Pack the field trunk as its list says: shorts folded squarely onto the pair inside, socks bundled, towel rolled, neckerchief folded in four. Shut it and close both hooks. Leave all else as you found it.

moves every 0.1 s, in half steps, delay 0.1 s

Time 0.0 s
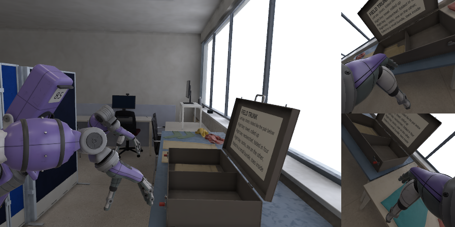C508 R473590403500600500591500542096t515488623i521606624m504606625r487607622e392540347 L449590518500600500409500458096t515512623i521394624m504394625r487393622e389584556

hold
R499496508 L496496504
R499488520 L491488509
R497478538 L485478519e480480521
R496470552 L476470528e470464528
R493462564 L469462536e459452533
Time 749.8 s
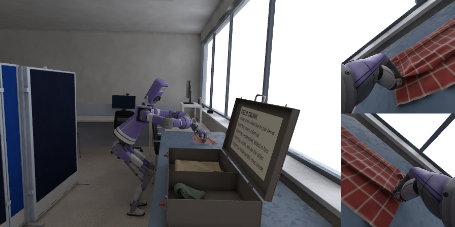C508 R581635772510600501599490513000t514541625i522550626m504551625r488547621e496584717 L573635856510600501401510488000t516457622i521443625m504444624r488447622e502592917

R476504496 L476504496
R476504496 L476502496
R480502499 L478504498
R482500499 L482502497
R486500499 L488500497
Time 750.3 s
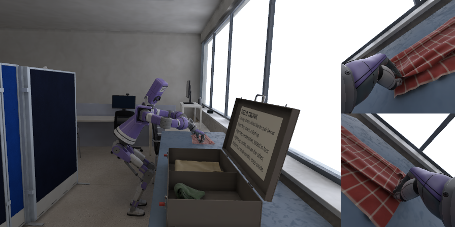C508 R575636771510599501599490513000t514541625i522550626m504551625r488547621e492583714 L567636855511599501401511488000t516457622i521443625m504444624r488447622e500593919

R492500497t502517494i498490496m500496498 L492500499
R498498498500500502500t502511496i498495498m500500499r500504501 L498498500500500502500t500498499i500504499m500499500r500497500
R502496500500500504500t501506498i499498499r500505500 L502494500500500504500t499505501i500499500m500497501r500494500
R504492502500500504500t501496499i499508500m500507500r500511501 L504492500500500504500t499516502i500491500m500490501r500489500
R504490500500500504500t501500499i500504500m500502501r500504500 L504490500500500504500t499511502i500495501m500496501r500494500
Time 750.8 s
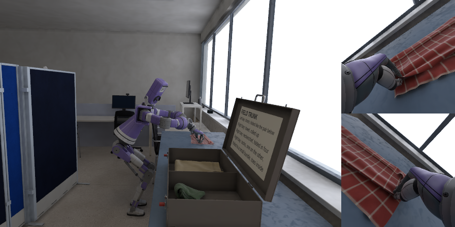C508 R573636771509600501599491513000t514540625i521550626m504552625r488550622e492583713 L565636855509600501401509488000t516458622i521443625m504443624r488444622e500592919

R504486500500500506500t502495499i500509498m500506501r500507500 L506486500500500506500t500512502i500492501m500493501r500491500
R504484500500500506500t501497500i500504499m500501500r500502500 L504484500500500506500t500504501i500498501m500498501r500496500
R506482502500500504500t500492500i500508500m500507500r500508500 L504482500500500504500t500508500i500493500m500492500r500492500
R506482500500500504500t500497500i500503501m500503500r500504500 L504482500500500504500t500501500i500499500m500499500r500499500
R504484500500500504500t500492500i500507501m500508500r500508500 L504482500500500506500t500505500i500494500m500494500r500495500
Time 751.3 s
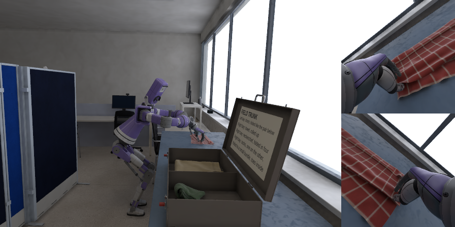C508 R574632771505600501599495513008t515535624i521559625m504558625r488558622e493581714 L566632855505600500401505488024t515473625i521434626m504434626r488433622e501590918

R504486500500500506500t500497500i500502500m500503500r500503500 L506486500t500501500i500499500m500499500r500499500
R504488500t500493500i500507500m500508500r500507500 L506488500500500504500t500507500i500493500m500493500r500493500
R504490500498500504500t500489500i500510500m500511500r500510500 L504492502500500504500t500511500i500489500m500489500r500489500
Rt500484500i500515500m500515500r500511500 L502496500t500513500i500487500m500487500r500488500
R502498500500500502500t500485500i500515500m500515500r500512500 Lr500491500
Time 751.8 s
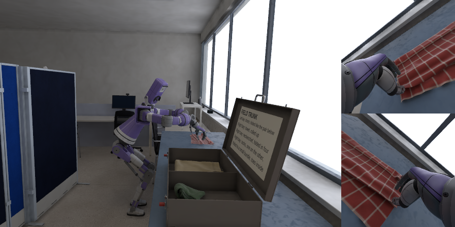C508 R575629771501600500599499513028t515526624i521568625m504569625r488569622e495579716 L567629855501600500401501488040t515480625i521425626m504425626r488425622e503588917

Rr500511500 L500500500
R500500500t500495500
Rm500501500
Lt500502500i500498500m500498500r500498500
R502504502500502500500t500494500i500506500m500506500r500506500 L502502500t500507500i500493500m500493500r500493500
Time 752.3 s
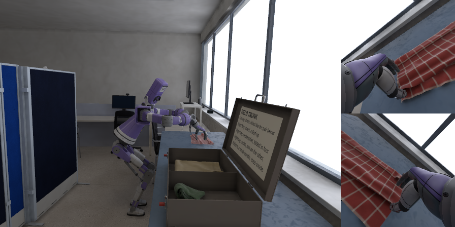C508 R575629771500600500599500513058t515511624i521583625m504583625r487584622e495579716 L567629855501600500401501488058t515489624i521417626m504416626r488416622e503588917

R504508502500506500500t500493500i500507500r500507500 L502506502500502500500t500507500
R504510504500508500500r500505500 L504510504500504502500
R505512508500510498500m500502500 L506512506500504500500
R505514508500510498500 L506514506500504500500
R505518508500510500500 L506518506500506500500e496500506
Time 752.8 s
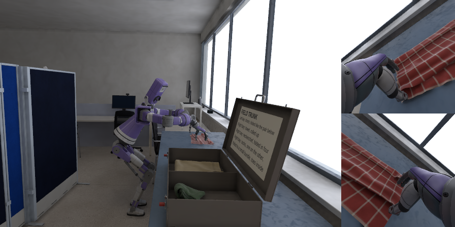C508 R576631772500600500600500507071t515504624i521590625m504589625r487590622e497580717 L568630856500600500400500490071t515496625i521410626m504410626r487409622e502589918

R504520504500508500500 L504520504
R502520502 L502520502
R500518500 L500518500
R500516500e502498502 L500516500
R500512500e502496502 L500512500
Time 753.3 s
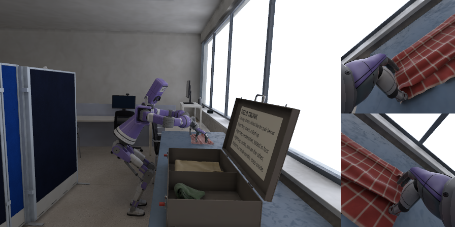C508 R576635773500600500600500502071t515503624i521590625m504590625r487590622e498583719 L569635857500600500400500493072t515496625i521410626m504410626r487409622e501590919

R500506500 L500508500
hold
hold
hold
R502500500 L500502500
R502502500498498500500 L500504498
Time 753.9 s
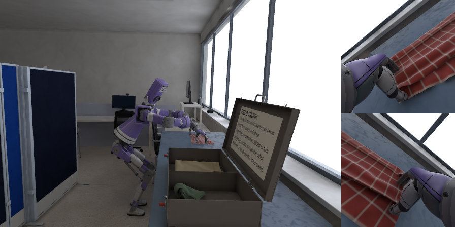C508 R576637773500600500600500502071t515503624i521590625m504590625r487590622e498582719 L569637857500600500400500493072t515496625i521410626m504410626r487409622e501591918

R502504500 L500506498
R500506500 L500508500m501500500
R500508500
Rm500501500 L500508500
Rt500501500
Lm500499500
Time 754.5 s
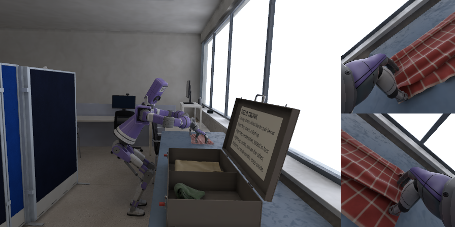C508 R577637773501600499600499503072t515503624i521590625m504589625r487590622e498582719 L569637857501600500400501493072t515497624i521410626m504410625r487409622e501591918

Rt501498500i500502500m500504500r500503500 Lt500502500i500498500m500496500r500498500
R504508498 L502508500t500503500
R506508498t501495501i500504500m500506501r500504500 L504508500t500506500i500495500m500494501r500496500
R506506500m501506501 L506508500m500494501
R504506500t500495500i500504500m501507500r500504500 L506508500t501506499i500494499m500492500r500495500
R504508500t500495500m500506500 L506508500t501505499m500493500
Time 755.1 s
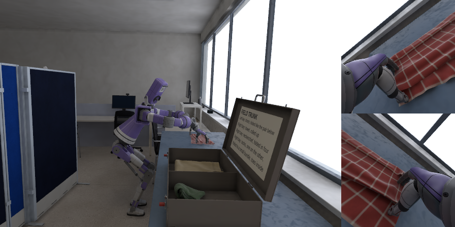C508 R578637773501600499600499503080t515499625i521594625m504595625r487594622e499582720 L570637857501600500400501493081t515502624i521405626m504406625r487406622e501591918

R506508500t500493499i500505500m500507500r500505500 L504508500t501506500i500496500m500492500r500496500
R506508500t501494499 L504508500
R506506498t501494499i500504500m500506500r500505500 L506508502t500505499i500497500m500493500r500496500
R506506498 L506508502
R506506500t500495498i500504499m500505499r500504500 L506508500t500504499i500497500m500494501r500495499
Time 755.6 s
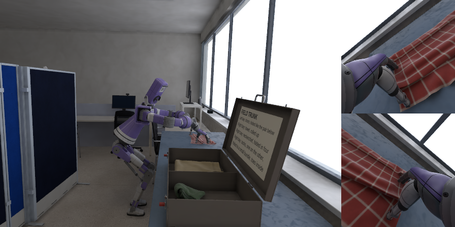C508 R579638773501600499600499503096t515491624i521600625m504604625r487600622e500583721 L571637857501600500400501493096t515510624i521399625m504396625r487400622e502591917

R506508502t500498499 L506508500t500502499m500497501
R506506500t500497499i500504499m500504500r500504500 Lt500503499i500497500m500496501r500496500
R506506498 L504508500t499500500m500499500r500497500
L504508500t500499500
R502508500t500502501m499499501 Lt500498501m500502501
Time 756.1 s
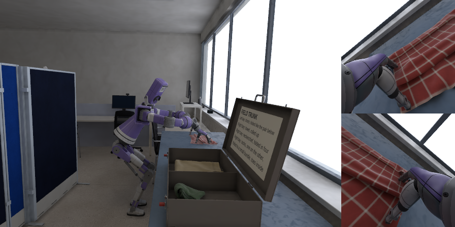C508 R581638773501600499600499503096t516485622i522606624m504610625r487606622e500583721 L572638857502600500400502493096t515514622i521396625m504389625r487394622e502592917

Rm499498501 Lt500498501m500503501
Rt499504501m499497501 Lt500498501
Rm500496501 Lm500504501
Rt500504501 Lm500505501
Rm500495501
Rm500495501 Lt500498501m500506501
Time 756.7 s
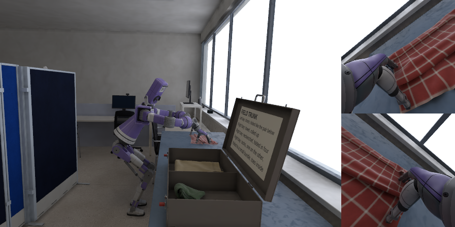C508 R581638773501600499600499503096t515487623i522606624m504609625r487607622e500583722 L573638857501600500400501493096t515513623i521396625m504391625r487393621e502592917

Rt500503501m500494501 Lm500506501
Rt500503501 Lm500506501
Rm500494501 Lm500506501
Rt500504501 Lm500506501
hold
Rt501504501m501496501
Rt501504501
hold
Rt501504501
Rt501503500
hold
Rm500497501
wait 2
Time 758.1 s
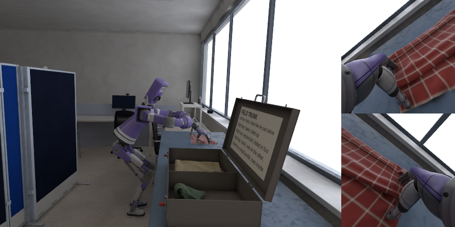C508 R581638773502600499600498503096t516491623i522606624m504605625r487607622e500583722 L573638857501600500400501493096t515512623i521396625m504394625r487393621e502592917

Rm500498501
Lm500504502
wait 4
Lt500500499
Rm500499500 Lm500503500
hold
Lt500501500
hold
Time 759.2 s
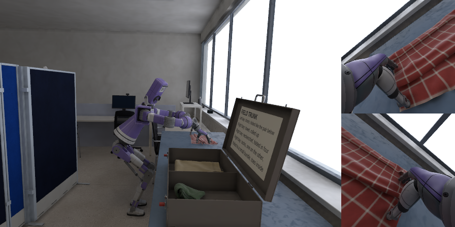C508 R581638773502600499600498503096t516491623i522606624m504606625r487607622e500583722 L573638857502600500400502493096t515511622i521396625m504394625r487393621e502592917

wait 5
Rm500499501 Lm500503501
hold
Lm500502501
Rm500500501
hold
R500506498500498506500m501499500 L500506500500500506500t500499499
R500500498501494512500m501499500 L504498500497500512500
R502494500501494514500t500498501 L504492500497500516500t500500501
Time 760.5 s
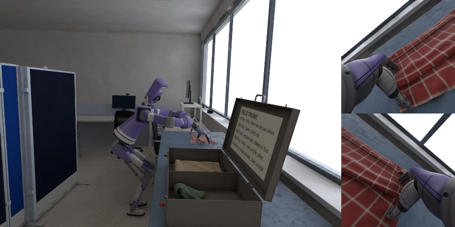C508 R581637773500600499600500504096t516492623i522606624m504606625r487607622e500583722 L573637857500600500400500493096t515511623i521396625m504394625r487393621e502591917

R502488502501496512500t499497500m500499500 L502488500499500514500t500501501m501502501
R504488502t499498500i499498500m500496500r500498500 L502488500499500508500t500497502i500501501m501505501r500503500
R506490500500500504500i499498501m500498500 L506492500500500504500t500497501m500503500
R506496500t500503501i500496501m500496500r500496500 L508496501500500504500t500495501i500504500m500503499r500505500
R508496501500500502500i500497501r500497499 L508496501i500502501m499497499r500505500
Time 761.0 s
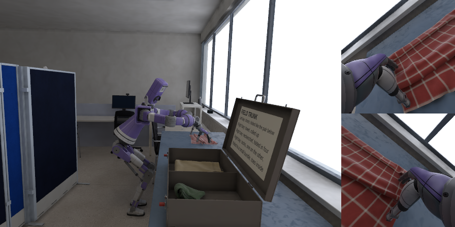C508 R582635773493600500600507506096t515490623i521604625m504603625r487605622e502581724 L573635857492600499401492493095t515509624i521398625m504399626r487396621e504590915

R508496501500500502500t500506501i500494501m500495500r500497499 L508496501500500502500t500493502i500504501m500499500r500506500
R508496501500500502500t500505501i500498501m499500500r500496500 L508496501500500502500t500498500i500503500m500502500r500502500
R508498501500500502500t500509502i500496501m500499500r500494500 L508496501500500502500t500496500i500503500m500504500r500505500
R508496501500500502500t500503500i500497500m500496500 L508496501500500502500t500499499i500502498m500504499
R508496501500500502500t500502499i500496499r500495500 L508498501500500502500t500498500i500502498m500504500r500505500
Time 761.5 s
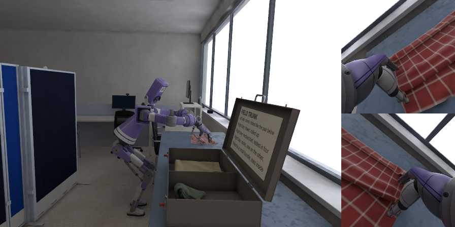C508 R584634773491600500599509506085t515499626i521598627m504600625r487597622e504581726 L576634857490599499401490493084t515503625i521406628m504401626r487403621e506589913

R506498500500500502500i500499499m500495500r500496500 L508500501t500497500i500503498m500505500r500504500
R506502500t500502499i500498499m500495500r500495500 L508500501t500496500i500500499m500505500r500505500
R506500500t500504500i500496500m500495500r500496500 L508500501i500504500m500505500r500504500
R508500501t500506500i500496500m500495500r500495500 L508500501t500497500m500505500r500505500
R508500499t500506500i500495500m500495500r500496500 L506502500t499497500i500504500m500505500r500504500
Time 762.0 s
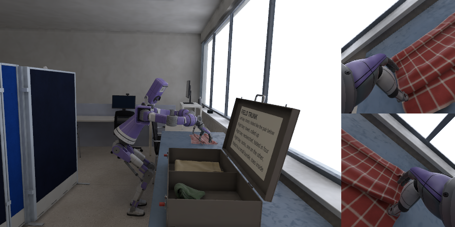C508 R585634774489599500599511506075t515502624i521592625m504591625r487591621e505580727 L578634857489599499401489493074t516498625i521410626m504408625r487410621e507588912

R506502500t500505500i500496500m500495500r500495500 L506502500t499492500i500504500m500505500r500505500
R506502502500500502500t500505500i500495500m500495500r500496500 L508502501t500492500i500504500m500505500r500505500
R508500501t500505500i500495500m500495500r500495500 L508500501t500491500i500504500m500505500r500505500
R508500501t500505500i500495500m500495500r500495500 L508500501t500497500i500504500m500505500r500505500
R506500500t500505500i500495500m500495500r500495500 L508500501t500497500i500504500m500505500r500505500
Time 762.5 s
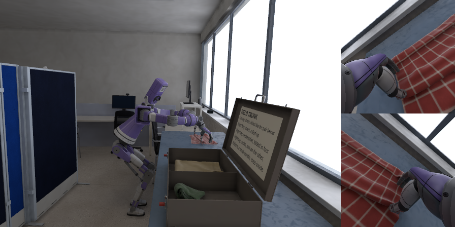C508 R587634774488599500599512506059t515510624i521585625m504584625r487583621e506581729 L580634858489599499401489493058t515488625i521416626m504415625r488418621e507589911

R506502500t500504500i500495500m500495500r500496500 L508500501t500497500i500505500m500505500r500504500
R506504500t500504500i500495500m500496500r500497500 L506504500i500505500m500505500r500503500
R504508500500500498500t500501500i500499500m500499500r500496500 L502508500500500498500t500496500i500505500m500505500r500502500
R500510500500500496500t500506500i500497500m500498500r500495500 L500512500500500496500t500496500r500502500
R498512500500500494500t500499500i500499500m500499500r500498500 L500512500500500494500t500498500m500501500r500505500
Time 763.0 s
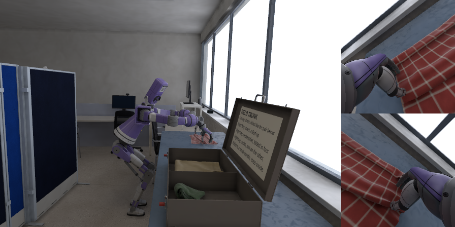C508 R589635774489599500599511506049t515515624i521579625m504578625r488577621e507581730 L581635858490599499401490493046t515484625i521423626m504423625r488423621e508589910

R500514500500500494500t500504500i500497500m500498500r500496500 L500512500500500494500t500493499i500505500m500502500r500506500
R500514498500500494500t499500500r500501500 L500514500500500494500t500499500i500502500m500501500r500502500
R500510500t500505500i500497500r500497500 L500512500t500499500i500500499r500498500
R500510500500500502500t500510498i500495499m500497499r500497500 L500510500i500498500
Rt501511498i500493499 L500510500500500504500
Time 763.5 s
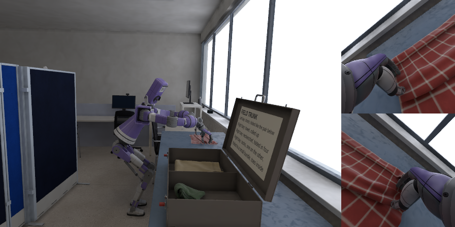C508 R589637774494600500600506506042t515519624i521576625m504576625r488574621e506583728 L581637858495600499400495493040t515481625i521426625m504425625r488426621e507591911

Rt500506499i500495500m500497500r500497500 L500508500r500499500
Rt500501500r500497500 Li500497501m499499501
Rt499498501m500499501r500497500
Rm500499500r500497500
Rt500498501m500499500
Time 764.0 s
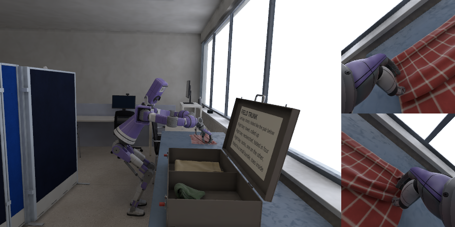C508 R589637774494600500600506506031t515526624i521571625m504572625r488568621e506583729 L581637858494600499400494493040t515481625i521426625m504426625r488425622e507591911

Rm500499500r500498500 Li501497500
hold
R500508498497500510500t500503500i500497500m500498500 L498510500502500504500t500499500i501498500m500500501r500501500
R504506498496498524500t500508498i500495499m500497499
R504504498496498532500t500507499m500497500 L498510500502500504500t500497499i500501500m500501500r500505500
R502502500496500532500t500501500i500499500m499500500r500502500 L496510500t501491498i500504499m500502499r500506500
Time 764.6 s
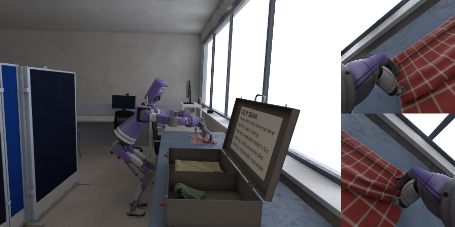C508 R589637774484599499598516507024t515529623i521567624m504569624r488566621e508582732 L581637858494600499400494493039t515480625i521425625m504426625r488426622e507591910

R500500500498500528500t500492501i500505501m500503501r500506500 L494510500502500502500t501486497i500507499m500504499
R498500502498500526500t500490501i500506501m500505501r500507500 L494510502500500500500t501487497i500507499
R500500502499500520500t500494501i501504501m500502501r500503500 L496508502500500498500i500506500m500503500r500501500
R502502502497500512500i501503501 L496508500t500495499i500505500m500503500r500502500
R504502500t500502500m500501501r500495500 L496508500t500496500m500503500r500503500
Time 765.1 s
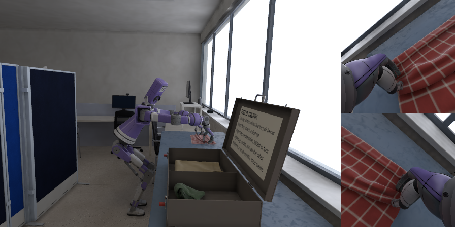C508 R589636774464593498593536506032t515522624i521569625m504570625r488572621e514580743 L581637858495600500400495493018t516465621i521433624m504431624r488431621e506591911

R506500500500500504500t500508499i500499500m500499500r500494500 L494508500502500504500i500503500m500503500r500503500
R506500500500498502500t501513497i500496499m500498499 Lt500497500i500503500m500503500r500503500
R506502500500498496500t501515497i500494499m500496499 L496506500500500504500t500500501i500501500r500503500
R504502500501500492500i500494499r500498500 Lt499502501m500501501r500503500
R502500500501500492500m500497500e495494484 L496506500t499503502i500499501r500503500
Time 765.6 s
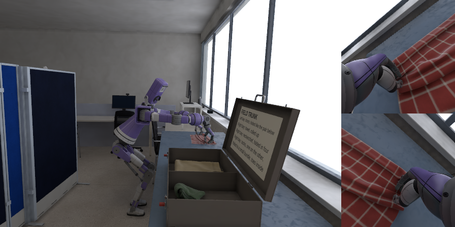C508 R590636774464593497593536507015t516536622i521564624m504568624r488566621e516580746 L580637858494600500400494493010t516462622i521438624m504436624r488436621e506591911

R504500500501500492500t500501500m500498500r500497500 L496506500t499503501i500499501e500494502
R504500500501500490500t499491503i500502502m500498501r500499500 L496506500t499505501i500498501m500499501r500499500
R502502500501500486500t499494502i500503501m500501500r500498500 Lt499506501i500497501r500497500
R500504500501500482500t500501500i500499500m500499500r500498500 L496506502t500506501r500496500
R498504500503500480500t501511497i500494498m500497499r500497500 Lt500503501i500498501m500500501r500498500
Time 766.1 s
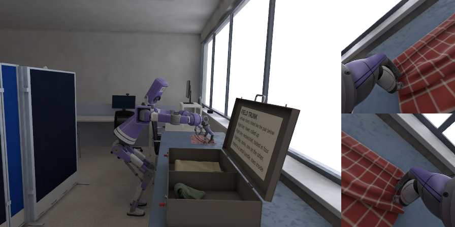C508 R591636774474596497596526507017t516533623i521564625m504565625r488563621e513580741 L579637857494600500400494493017t515468624i521437624m504436625r488436621e506590912

R498504500504500478500t501512497 Li500498501
R498502500501500482500t500508498
Ri500498500m500498500r500499500 Li500498501
Rr500499500
Rt499486504i500504502m500501501r500503500 L498508500i500498501
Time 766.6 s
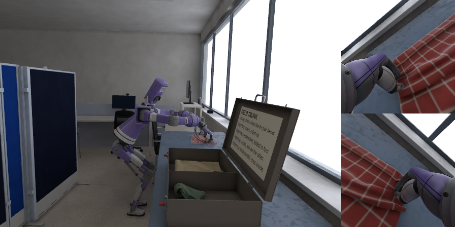C508 R591637774488599498599513507000t516545621i521558623m504562624r488560621e509581733 L579637857494600500400494493019t515470624i521436625m504436625r488435622e506590912

Rm500501501r500503500
Rt499488503
hold
L500500500500500500500
Li500497501
hold
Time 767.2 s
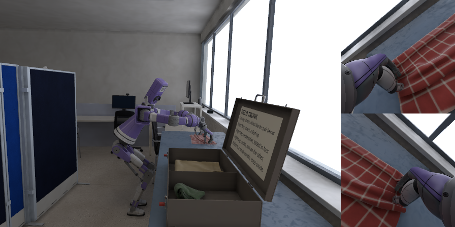C508 R591637774487599498599513507016t515531624i521562625m504562625r488563621e509581733 L579637857494600500400494493020t515470624i521435626m504436625r488435621e506590912

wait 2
L502504500500500504500t500501500m500499500
L502504500500500506500t500503500i501497500m500498500r500498500
L504504500i501495500m500497500r500497500
L504504500500500500500m500498500r500498500
L506504500t500504500i500492500m500496500r500496500
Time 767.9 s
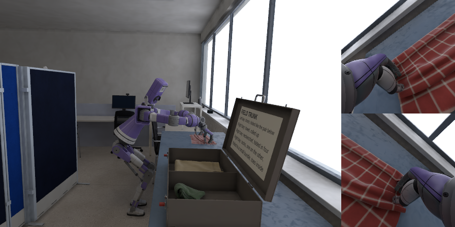C508 R591637774487599498599513507016t515531624i521562625m504562625r488563621e509581733 L580637857492600499401492493024t515473624i521434625m504434625r488433622e507590911

L506504500500500498500t500502500r500498500
L506504500t500505500i500490500m500493500r500495500
L504504500t500502500i500493500r500498500
L504504500500500498500t500505500i500491500m500492500r500495500
L504504500m500494500r500497500
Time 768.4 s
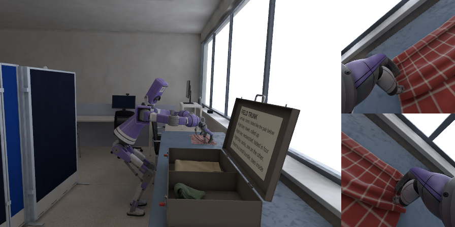C508 R591637774487599498599513507016t515531624i521562625m504562625r488563621e509581733 L581637858494600499400494493036t515477624i521426625m504427625r488428622e507590911

L502502500503500492500m500495500
L500500500503500486500i500497501
L496496500501500484500t500498500i500497501m500498501r500502500
L496496500501500484500t501492499i500504500m500502500
L496498498501500490500t501486498i500508499m500504500
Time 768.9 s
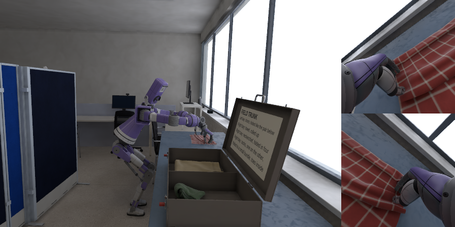C508 R591637774487599498599513507016t515531624i521562625m504562625r488563621e509581733 L581636858504600501400504493044t515480624i521419626m504421625r487426622e505591913

L494500498500500496500t500497500i500504500m500505500r500504500
L494500500500500498500i500505500m500505500
L494500502i500504500m500505500
L498502502500500506500i500505500m500505500
L500504500499500516500i500501500m500501500r500502500
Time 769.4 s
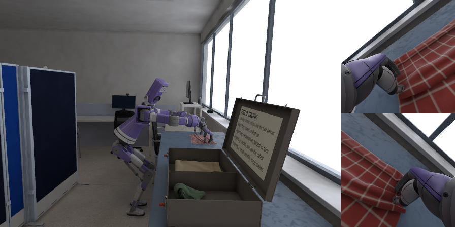C508 R591637774487599498599513507016t515531624i521562625m504562625r488563621e509581733 L580636858508600501401508493031t515475624i521428625m504429625r488430622e504592915

L504504498498500522500t501495499i500502500m500501500r500503500
L504504498496500522500t500499500m500502500r500502500
L500502500499500514500i500501500m500501500r500503500
Lt500495499i500504499m500502499
L496504500500500502500t501489497i500507499m500503499r500503500
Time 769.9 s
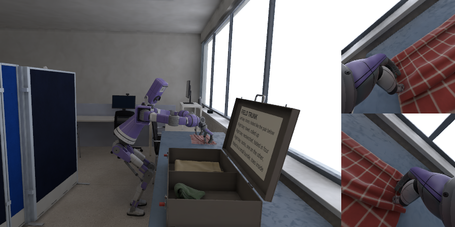C508 R591637774487599498599513507016t515531624i521562625m504562625r488563621e509581733 L580637857493600500401493493027t515473624i521430625m504431625r488434622e507590911

L494504500500500502500t501488497i500507499m500504499
L494502500500500504500t501491498i500505499
L496502500i500504499m500503500r500502500
L496500500500500502500t500497500m500503500r500502500
L496500500500500502500t500497500i500503500r500503500
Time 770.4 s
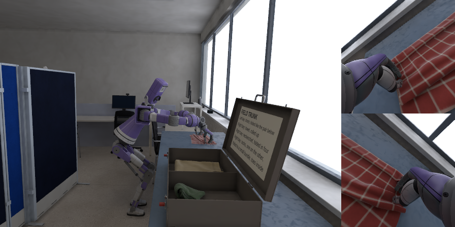C508 R591637774487599498599513507016t515531624i521562625m504562625r488563621e509581733 L579637857491600500401491493007t516460621i521439623m504436624r488437622e507590911

L498500500500500502500t499508503i500498502m500501501
Li500499502m500502501r500501500
Lt499506502i500496501m500499501r500502500
Lt500495499i500501500m500501500r500503500
L500500500t501487497i500504499m500502499
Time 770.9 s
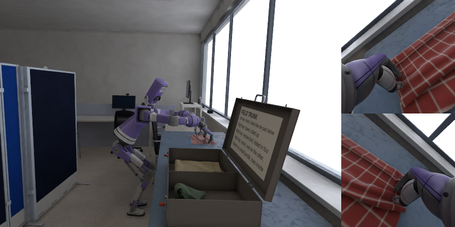C508 R591637774487599498599513507016t515531624i521562625m504562625r488563621e509581733 L578637857490599499401490493012t515466624i521439625m504438625r488440622e507590911

Lt501487496m500503499
Lt499507502i500499501m500500501r500497500
Lt499513503i500495501m500498501r500495500
L500496500500500504500i500496501r500496500
L500490500499500508500t500505501
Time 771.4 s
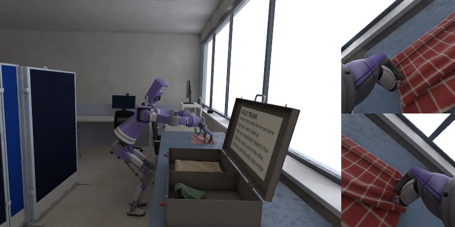C508 R591637774487599498599513507016t515531624i521562625m504562625r488563621e509581733 L578637857489599500401489493011t515465624i521440625m504439625r488438622e507590911

L500486500t500504500i500497500m500497500r500498500
L498486500t500502500i500498500m500498500r500499500
L496492500t500505500i500495500m500495500r500495500
L494496500500500498500t500502500i500498500m500498500r500498500
L492500499500500496500t500506500i500494500m500494500r500494500
